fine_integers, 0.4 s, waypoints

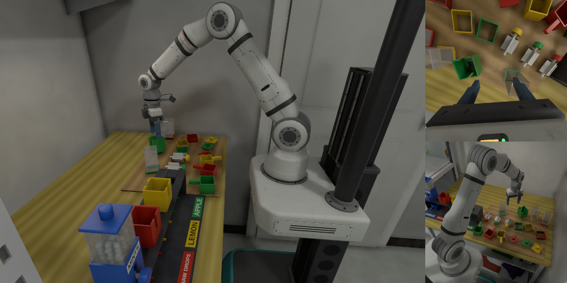R 585 -180 157, -1 1 -100, -56 83 1, 74. Base. Camera 275 688 549, 6 -90 -43, -100 -8 2
58466,-18030,15686,9153,-29947,-142,7386,0,0,0

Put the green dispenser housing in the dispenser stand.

61250,-26442,13292,10996,-29358,-120,7386,0,0,0
